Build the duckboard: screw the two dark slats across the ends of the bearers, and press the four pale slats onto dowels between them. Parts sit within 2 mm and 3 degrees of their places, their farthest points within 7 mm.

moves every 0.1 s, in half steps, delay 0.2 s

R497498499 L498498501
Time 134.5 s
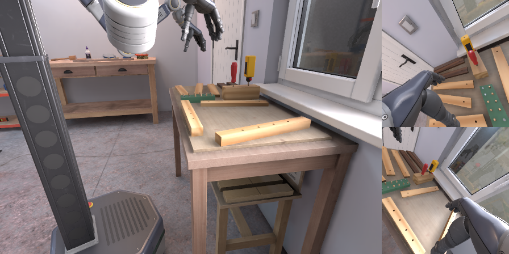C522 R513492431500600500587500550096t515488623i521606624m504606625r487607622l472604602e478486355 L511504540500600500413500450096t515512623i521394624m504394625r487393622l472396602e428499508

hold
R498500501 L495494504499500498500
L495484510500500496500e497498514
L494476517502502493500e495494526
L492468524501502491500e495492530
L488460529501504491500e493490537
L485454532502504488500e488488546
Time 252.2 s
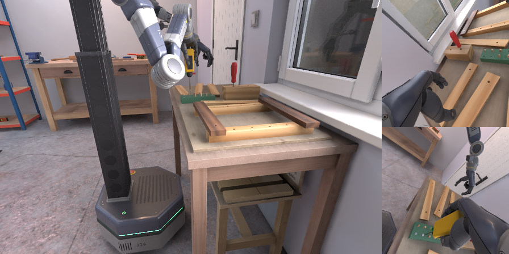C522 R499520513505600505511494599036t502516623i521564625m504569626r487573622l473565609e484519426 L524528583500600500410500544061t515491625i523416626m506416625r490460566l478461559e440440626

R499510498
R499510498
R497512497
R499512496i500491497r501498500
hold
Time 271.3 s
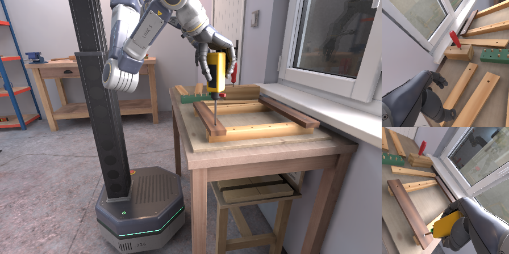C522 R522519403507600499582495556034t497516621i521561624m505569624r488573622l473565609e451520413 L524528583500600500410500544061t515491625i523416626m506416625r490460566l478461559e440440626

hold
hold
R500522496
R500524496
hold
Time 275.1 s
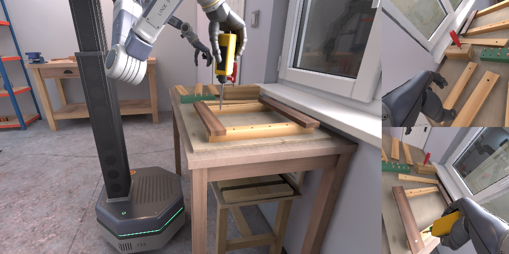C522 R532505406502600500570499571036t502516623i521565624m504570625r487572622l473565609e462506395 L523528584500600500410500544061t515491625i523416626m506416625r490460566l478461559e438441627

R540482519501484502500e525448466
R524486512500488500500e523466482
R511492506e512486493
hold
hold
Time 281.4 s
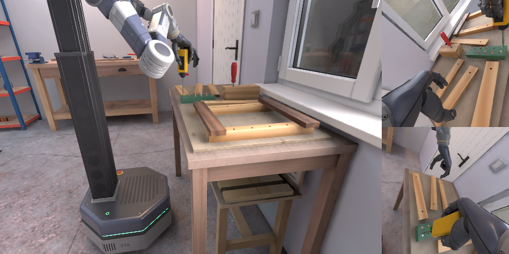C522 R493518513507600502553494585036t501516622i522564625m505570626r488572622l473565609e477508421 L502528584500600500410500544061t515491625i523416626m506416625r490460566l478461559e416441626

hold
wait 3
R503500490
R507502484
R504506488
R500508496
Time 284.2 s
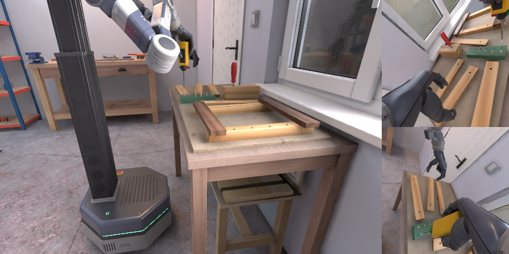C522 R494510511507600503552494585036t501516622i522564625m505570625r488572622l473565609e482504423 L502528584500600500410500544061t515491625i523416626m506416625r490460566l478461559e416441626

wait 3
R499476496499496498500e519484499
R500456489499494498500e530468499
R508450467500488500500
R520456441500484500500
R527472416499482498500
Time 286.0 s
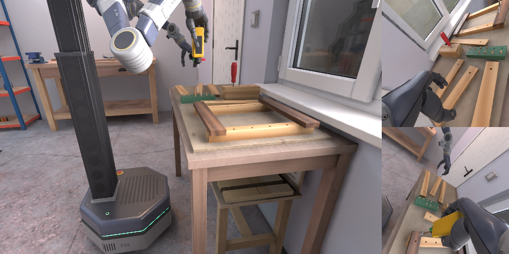C522 R511500463508600504514495599036t501516622i522564625m505570625r488572622l473565609e463502399 L502528584500600500410500544061t515491625i523416626m506416625r490460566l478461559e416441626

R499528496
R497514499498498501500
hold
hold
hold
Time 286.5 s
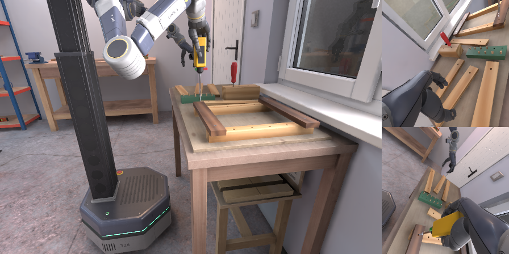C522 R511507462508600503511496599036t501516622i522564625m505570625r488572622l473565609e459505400 L502528584500600500410500544061t515491625i523416626m506416625r490460566l478461559e416441626

hold
hold
R498496501
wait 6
R496502501
R496506501
R496508500
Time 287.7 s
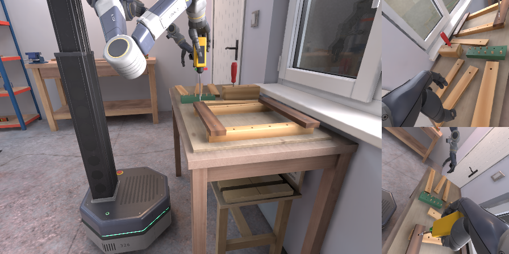C522 R511507462508600503511496599036t501516622i522564625m505570625r488572622l473565609e459505400 L502528584500600500410500544061t515491625i523416626m506416625r490460566l478461559e416441626

R497508499
R497508499
R497510499
R497512499
R497512499
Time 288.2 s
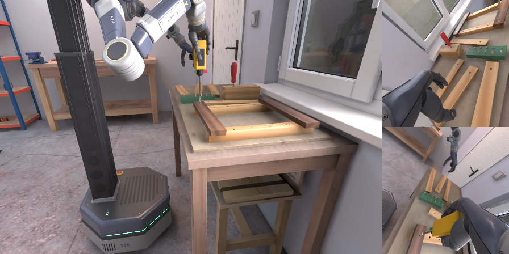C522 R511511462508600503511496599036t501516622i522564625m505570625r488572622l473565609e457507401 L502528584500600500410500544061t515491625i523416626m506416625r490460566l478461559e416441626

R499508498
R501506497
R499506498
R498504501
R496502501
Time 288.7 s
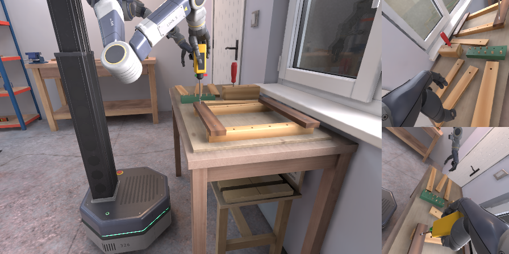C522 R511514462508600503511496599036t501516622i522564625m505570625r488572622l473565609e455509403 L502528584500600500410500544061t515491625i523416626m506416625r490460566l478461559e416441626

R496502501
R496500500
R496500500
hold
hold
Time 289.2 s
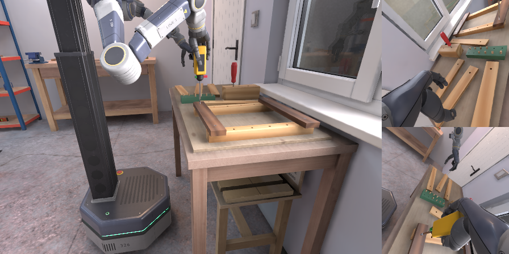C522 R511515462508600503511496599035t501516622i522564625m505570625r488572622l473565609e455510403 L502528584500600500410500544061t515491625i523416626m506416625r490460566l478461559e416441626

R499500498
hold
hold
hold
hold
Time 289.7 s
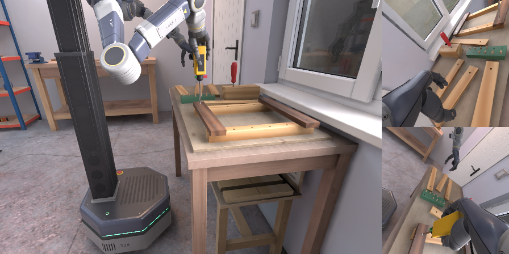C522 R511515462508600503511496599035t501516622i522564625m505570625r488572622l473565609e455510403 L502528584500600500410500544061t515491625i523416626m506416625r490460566l478461559e416441626

R497506499
R498514501
R496518500
R497522499
R499522498
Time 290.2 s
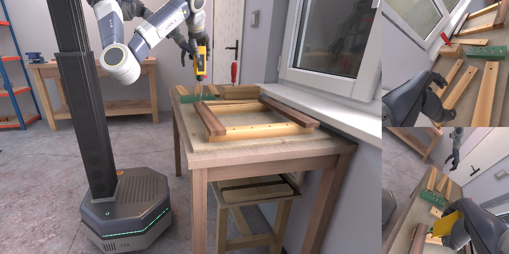C522 R511515463509600503511496599035t498517622i521563625m505570625r488573622l473565609e454511404 L502528584500600500410500544061t515491625i523416626m506416625r490460566l478461559e416441626

Rt519519499i499495498m499494498r499496499
R500520496
hold
R500522496
hold
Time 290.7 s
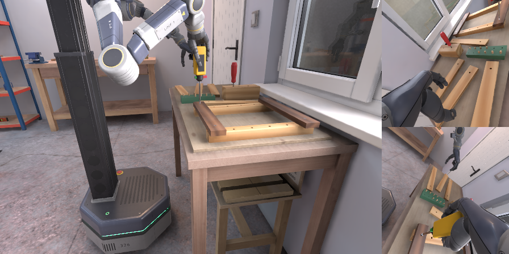C522 R511516463510599503511496599036t503516622i521565624m505570624r487571622l473565609e453511404 L502528584500600500410500544061t515491625i523416626m506416625r490460566l478461559e417442626

hold
hold
R499522498
hold
hold
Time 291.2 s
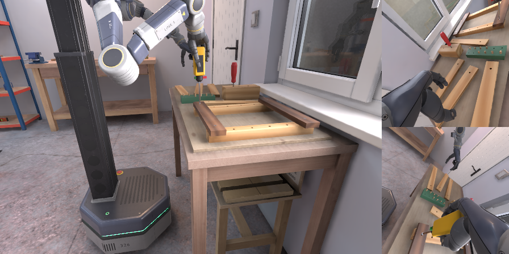C522 R511517463510599503510496599036t504516622i521565624m505570624r487571622l473565609e453511404 L502528584500600500410500544061t515491625i523416626m506416625r490460566l478461559e417442626

R500522496
hold
hold
hold
hold
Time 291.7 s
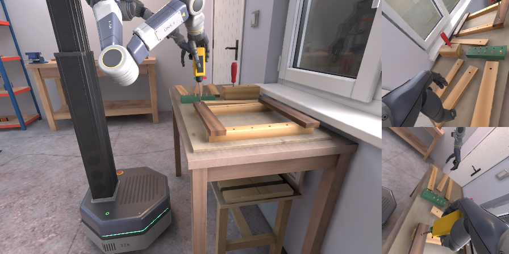C522 R510517463510599503510496599036t503516622i521565624m505570624r487571622l473565609e453511404 L501528584500600500410500544061t515491625i523416626m506416625r490460566l478461559e417442626

hold
R501520497
hold
hold
R499520498
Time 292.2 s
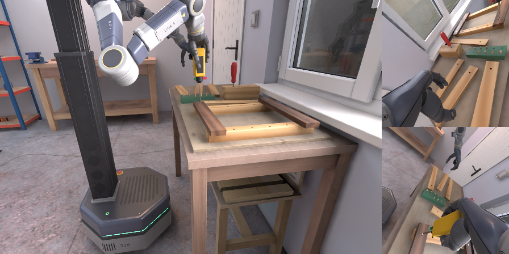C522 R511517463510599503510496599036t503516622i521565624m505570624r487571622l473565609e453512404 L502528584500600500410500544061t515491625i523416626m506416625r490460566l478461559e417442626

hold
hold
R500520496
hold
hold
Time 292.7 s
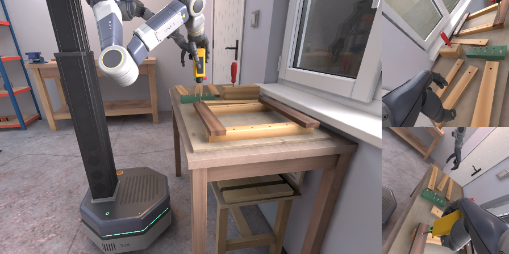C522 R511518463510599503510496599036t503516622i521565624m505570624r487572622l473565609e453512404 L502528584500600500410500544061t515491625i523416626m506416625r490460566l478461559e417442626

R499520498
hold
hold
hold
R500520496
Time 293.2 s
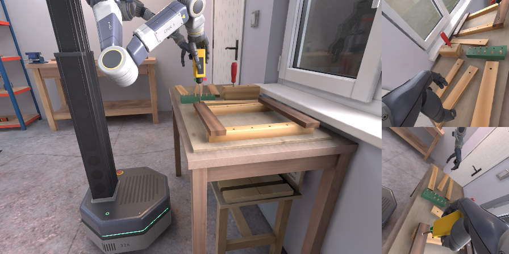C522 R510518463510599503510496599036t502516622i521564624m505570624r487572622l473565609e452512405 L502528584500600500410500544061t515491625i523416626m506416625r490460566l478461559e417442626

hold
hold
R499520498
hold
hold
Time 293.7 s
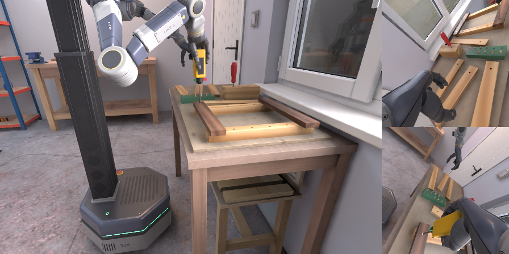C522 R510519463510599503510496599035t501516622i521564624m505570624r487572622l473565609e452512405 L502528584500600500410500544061t515491625i523416626m506416625r490460566l478461559e417442626

R501520497
hold
hold
R499520496
hold
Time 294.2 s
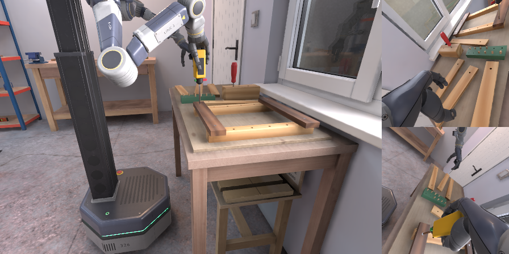C522 R511519463510599503510496599035t501516622i521564624m505570624r487572622l473565609e452512405 L502528584500600500410500544061t515491625i523416626m506416625r490460566l478461559e417442626

R501520497
R501520497
hold
R500522496
hold
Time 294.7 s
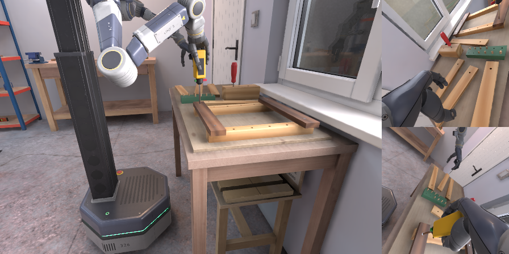C522 R510519463510599503509496599034t498517621i521562623m505570624r487572622l473565609e452513405 L502528584500600500410500544061t515491625i523416626m506416625r490460566l478461559e417442626

hold
hold
R500522496
hold
hold
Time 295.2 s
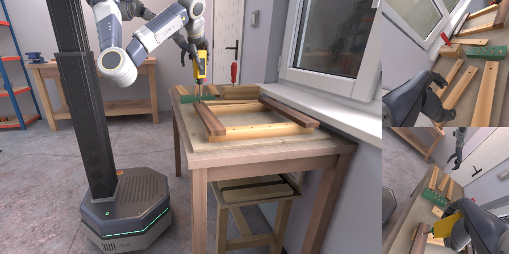C522 R510520463510599503509496600034t495517620i521561623m506570624r487572622l473565609e451513405 L501528584500600500410500544061t515491625i523416626m506416625r490460566l478461559e417442626

hold
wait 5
R500508496e495500498
R503492497501508504500e503494492
R504468499501512502500t517519500m499493499r501497499
R505446507500516500500t510519499i499491498
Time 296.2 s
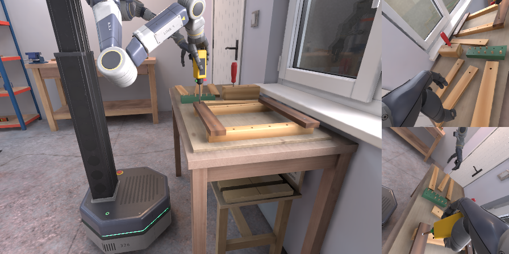C522 R511519463509600503510496599036t502516622i521564624m505570625r487571622l473565609e452512404 L502528584500600500410500544061t515491625i523416626m506416625r490460566l478461559e417442626

R522442528502522499500t499519497i499487497
R542448548502530499500t495519496i500486496r501500500
R558462561502534499500
R568474570501534497500
R573478570499536498500i499490497e576462530
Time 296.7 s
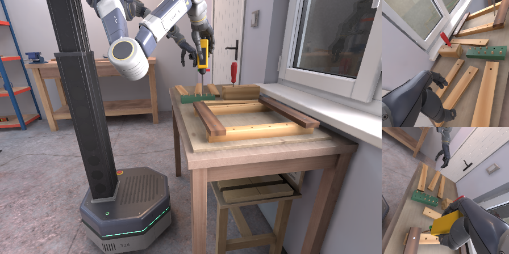C522 R518507470509600501530496595036t505516623i521565625m504570625r488571622l473565609e467504404 L502528584500600500410500544061t515491625i523416626m506416625r490460566l478461559e416441626

R571478571499536498500e573462538
R569480572500536496500e568462548
R571480571500536496500e566460553
R571480571501536497500e563458561
R573482570501536497500e558458570
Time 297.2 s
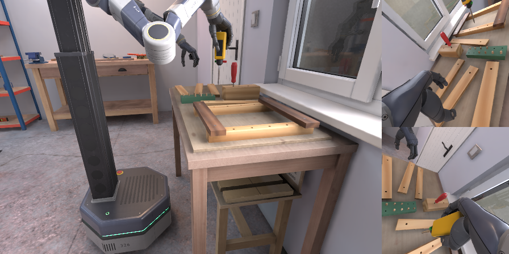C522 R539501490510599498560496580036t502516623i521565625m505570625r488572622l473565609e488493416 L502528584500600500410500544061t515491625i523416626m506416625r490460566l478461559e416441626

R573484570500536496500e552458576
R573488570499536496500e546456583
R573492570499536498500e537454589
R573494570499536498500e528454594
R572502568499534496500e521454602
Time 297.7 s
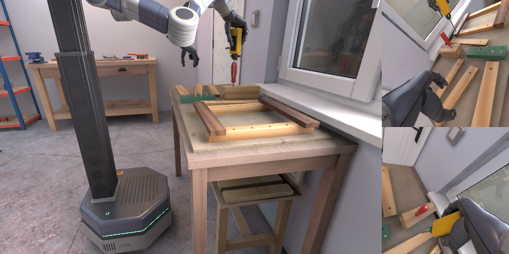C522 R560498510509599495583495555036t502516623i521565625m505570625r488572622l473565609e502480437 L502528584500600500410500544061t515491625i523416626m506416625r490460566l478461559e416441626

R569508565500534496500e510456601
R559514556500530496500
R547522544499526496500
R534534525499524496500
R520542512499520498500
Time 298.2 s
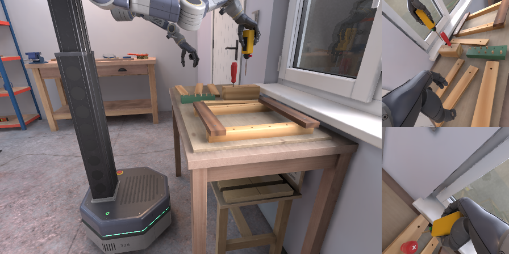C522 R579500528508599492596494527036t502516623i521565625m505570625r488572622l473565609e504469464 L502528585500600500410500544061t515491625i523416626m506416625r490460566l478461559e416441626

R509540501499512498500
R501530497499506498500
R498516494
Rm501493498r500499500
hold
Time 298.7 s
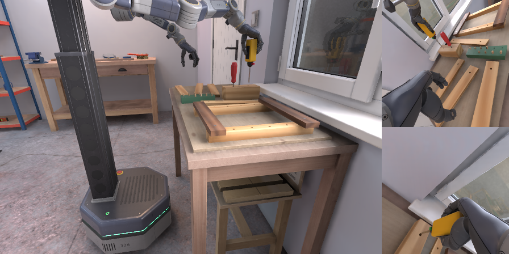C522 R583511531508599490599493514036t502516623i521565625m505570625r488572622l473565609e502470472 L502528584500600500410500544061t515491625i523416626m506416625r490460566l478461559e416441626

hold
hold
hold
hold
R496494495
hold
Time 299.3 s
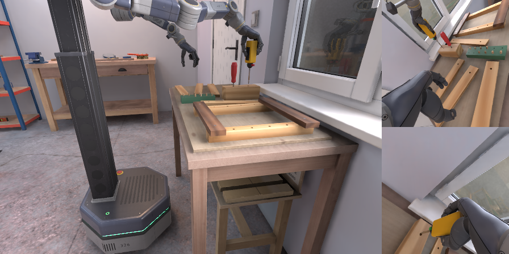C522 R583511531508599490599493514036t502517623i521565625m506570626r488573622l473565609e502470471 L502528584500600500410500544061t515491625i523416626m506416625r490460566l478461559e416441626

hold
hold
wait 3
R497500497499492503500
R499504496497486503500
R500508496
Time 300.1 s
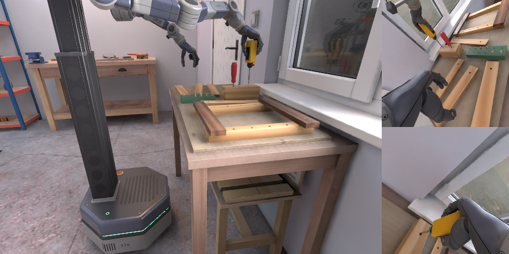C522 R583511531507599490598495518036t502517623i521565625m506570626r488573622l473565609e502470471 L502528584500600500410500544061t515491625i523416626m506416625r490460566l478461559e416441626

R497514497
R495522498500498500500
R497528497
R499534496
R497538497
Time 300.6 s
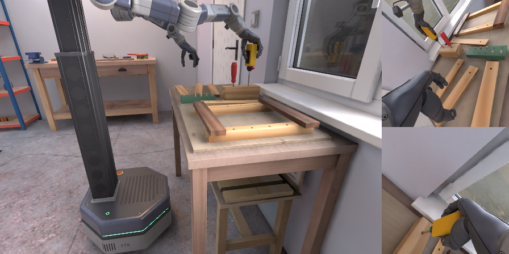C522 R583518531507599489598495521036t502517623i521565625m506570626r488573622l473565609e501473471 L502528584500600500410500544061t515491625i523416626m506416625r490460566l478461559e416441626

R497540497
R497536497
R497526497
R497516497
R497506497
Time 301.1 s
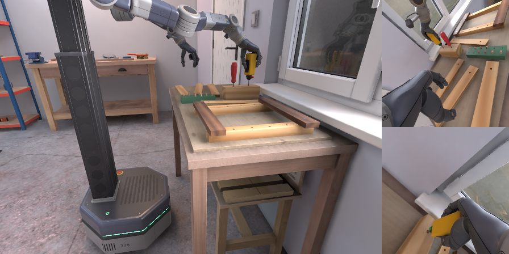C522 R583528531507599489598495521036t502517623i521565625m506570626r488573622l473565609e500477472 L502528584500600500410500544061t515491625i523416626m506416625r490460566l478461559e416441626

hold
hold
R497498497t502514498i500493498m500495498
Rt501505500i500498500m500498500r500499500
Rt500499500i500501500m500501500r500501500l500501500
Rt500498500i500502500m500502500r500502500l500503500
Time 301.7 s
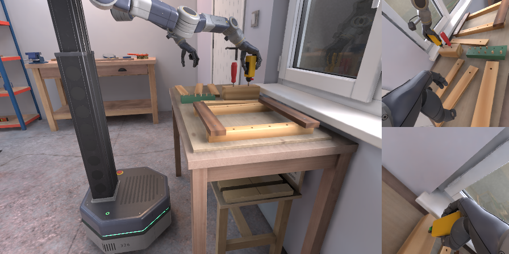C522 R583529531507599489598495521037t501516623i522565625m506571626r488573622l473565609e500478472 L502528584500600500410500544061t515491625i523416626m506416625r490460566l478461559e416441626

Rt500497500i500503500m500503500r500504500l500504500
Rt500496500i500504500m500504500r500505500l500505500
Rt506490501i500516501m499512500r500511500l499519500
Rt510491501i499518500m499514499r500511500l500518501
Rt511496501i499515500l501513500
Rm499505500
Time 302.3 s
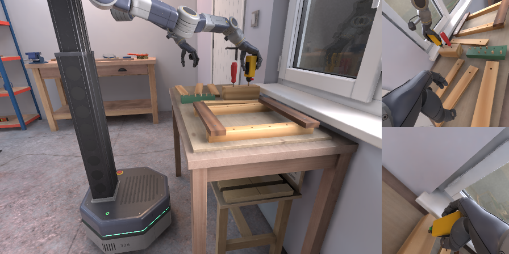C522 R583529531507599489598495521060t506506624i522580626m505583626r488584622l472584610e500477472 L502528584500600500410500544061t515491625i523416626m506416625r490460566l478461559e416441626

Rt504501501m499501500l500503499
hold
R497494497t502500500
R497478497
R499458496
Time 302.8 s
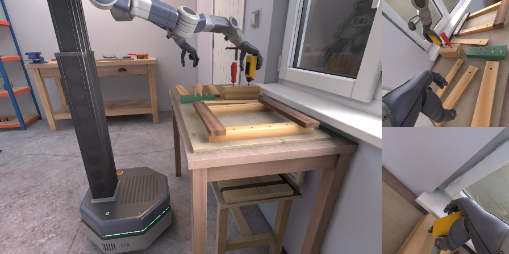C522 R583529531507599489598495521066t514506625i521587625m504587625r488587622l472590609e500477472 L502528584500600500410500544061t515491625i523416626m506416625r490460566l478461559e416441626

R499432496e511468496
R497412497
R497408497
R497418497
R497446497
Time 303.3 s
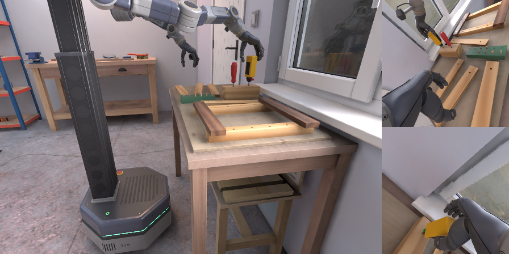C522 R583512531507599489598495521066t515506624i521587625m504587625r488587622l472590609e502470470 L502528584500600500410500544061t515491625i523416626m506416625r490460566l478461559e416441626

R497472497
hold
R499496496
hold
hold
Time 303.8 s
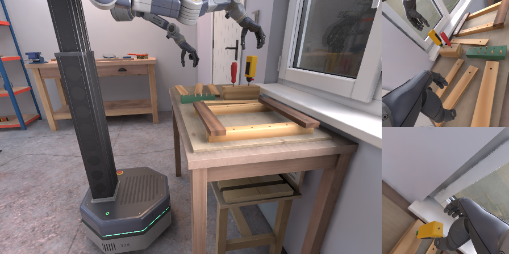C522 R583502531507599489598495521066t515506624i521587625m504587625r488587622l472590609e503466471 L502528584500600500410500544061t515491625i523416626m506416625r490460566l478461559e416441626

hold
Rt500498501i499503501m500495499r500499499
Rt500493501i497509501m500478490r500483495l501492502
Rt500487500i496514499m501464472r500463480l505467498
Rt500485498i495514497m502464460r502457457l508450477
Rm502479462r502473454l505460456
Rr502490470l502483456
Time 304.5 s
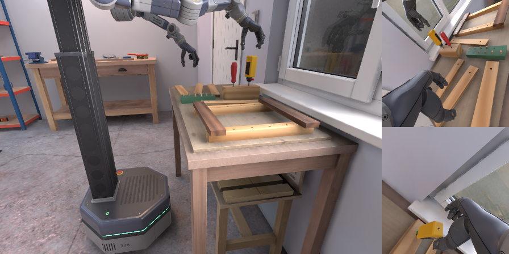C522 R583502531507599489598495521067t515493624i517601625m505551598r488550600l476555606e503466471 L502528584500600500410500544061t515491625i523416626m506416625r490460566l478461559e416441626

Rm500499491l500499476
Ri500501500m500500497r500500497l500501492
Rr500500498
Rr500500498l500500498
Rt500506502i500494502r500500497l500501498
R483504494502498499500t500515502i500483501l500501498
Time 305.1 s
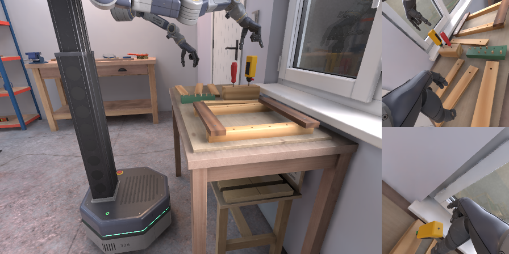C522 R583502531507599489598495521071t515488623i515606624m506543575r490540568l479538561e503466471 L502528584500600500410500544061t515491625i523416626m506416625r490460566l478461559e416441626

R463510489502492499500t500516499i500483498
R443520480501486502500i500488494
R421524473503482503500t501506493i501489483e500554425
R409528471503480503500t501509488i501489486e492558419
R407530472503478503500t501510485i501490490e485558429
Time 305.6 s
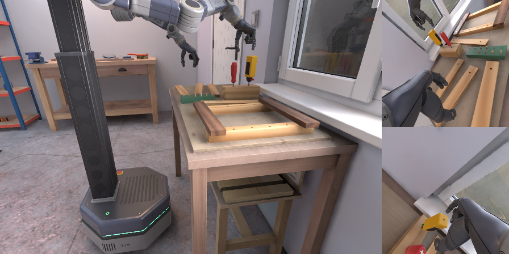C522 R571506528508599492595495530042t515506622i515583618m506543575r490540566l478539560e503476457 L502528584500600500410500544061t515491625i523416626m506416625r490460566l478461559e416441626

R405530473503476503500t501512488i501490497
R405530473503476503500t501511494i501494499
R408534474501478504500t501510498i501495500
R410538473501478504500t500503499i500496500e462548448
R414548474503478503500i500497500e456548449
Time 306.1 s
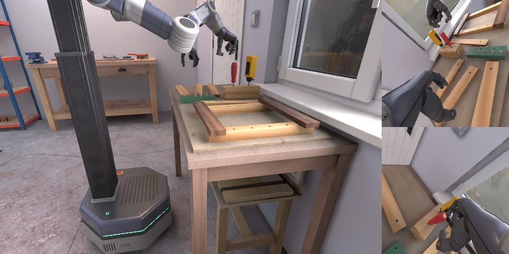C522 R546515521508600497587495550018t517523607i517570608m506543575r490540566l478539560e496493439 L502528584500600500410500544061t515491625i523416626m506416625r490460566l478461559e416441626

R421556475503478503500t500499500
R429566478501478504500t500502500
R439574481503478503500
R449582486503476503500i500496499m500500499r500500499l500500499e436544463
R461588488503478503500i500499500l501500500e440534468
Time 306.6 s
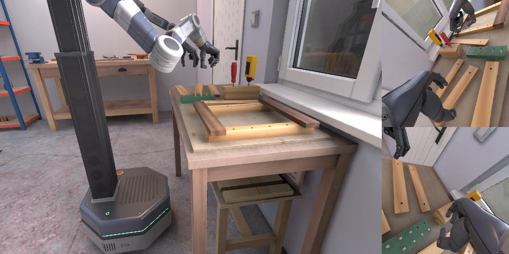C522 R525532516506600501574495567015t517525606i517567608m506543575r490540566l478539560e480508427 L502528584500600500410500544061t515491625i523416626m506416625r490460566l478461559e416441626

R472588489503480501500t500503499i500497499e447528476
R484584493503480501500t501501500i500501500e461520483
R491568495503484501500m500500501e477510490
R494548496503492501500
R497526497
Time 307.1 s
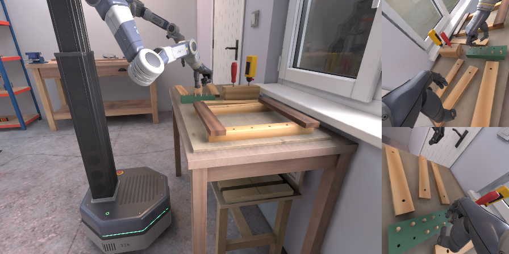C522 R518556514504600505560494580012t518527606i518566607m506543574r490540566l479539560e467515421 L502528584500600500410500544061t515491625i523416626m506416625r490460566l478461559e416441626

hold
hold
R499498498
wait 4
R499500498500498500500
R500500500
